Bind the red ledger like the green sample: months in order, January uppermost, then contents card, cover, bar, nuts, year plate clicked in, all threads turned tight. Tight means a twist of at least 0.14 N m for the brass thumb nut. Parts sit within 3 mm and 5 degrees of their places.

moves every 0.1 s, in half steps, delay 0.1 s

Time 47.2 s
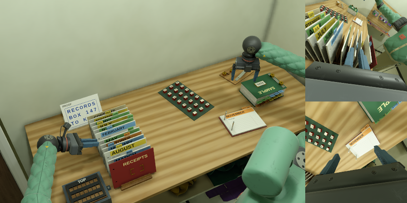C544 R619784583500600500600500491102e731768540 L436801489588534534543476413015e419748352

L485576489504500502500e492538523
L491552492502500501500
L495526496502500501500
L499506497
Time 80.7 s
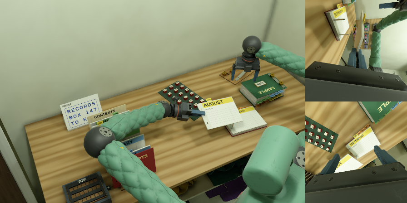C544 R619784583500600500600500491102e731768541 L571807545598519503519405477005e458742449

L596536541478500491500e571558583
L594536540480498491500e572558576
L592534539480500491500
L575526532482500492500
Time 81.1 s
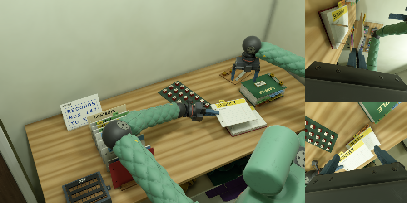C544 R619784583500600500600500491102e731768541 L592816554599513501513401493005e472752464

L557520524487500495500
L540512517491498496500
L527506509494498498500
L514502504496500498500
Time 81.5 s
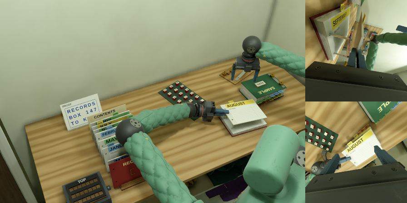C544 R619784583500600500600500491102e731768541 L603821559600510500510401503005e479758470

L506500501e523508516
L503498499e519504512
Le508510506
hold
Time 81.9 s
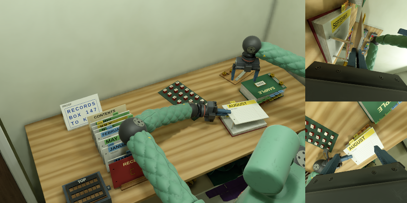C544 R619784583500600500600500491102e731768541 L605821560600510499510401504005e481757471

hold
hold
hold
hold
L501508498
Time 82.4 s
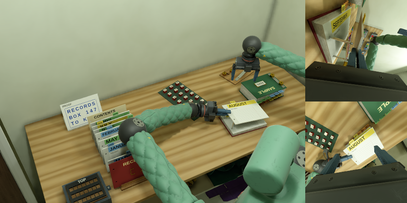C544 R619784583500600500600500491102e731768541 L604821560600510499510401504005e480757471

L502518496
L503520497
L503514499
L501512498
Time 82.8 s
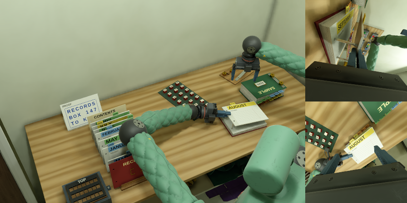C544 R619784583500600500600500491102e731768541 L605826560600510499510401504005e481761471

L502510496
hold
L502500496
hold
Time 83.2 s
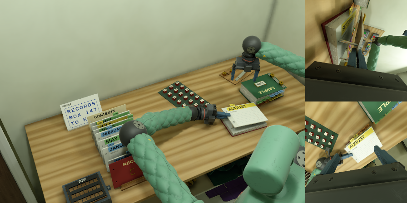C544 R619784583500600500600500491102e731768541 L605828560600510499510401504005e481762471

hold
L501506498
L499516497500500500500e517514512
L499520497499500502500e519512512
L499518497499500502524
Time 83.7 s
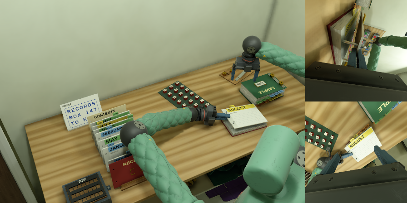C544 R619784583500600500600500491102e731768541 L605831560599511499511401504005e482763472

L500510496499500502500
hold
hold
hold
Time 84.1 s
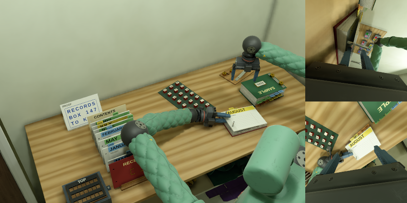C544 R619784583500600500600500491102e731768541 L605832560599511499511401505029e482763472

hold
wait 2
L478496491
L456494481500500500486
L440484477502500501500
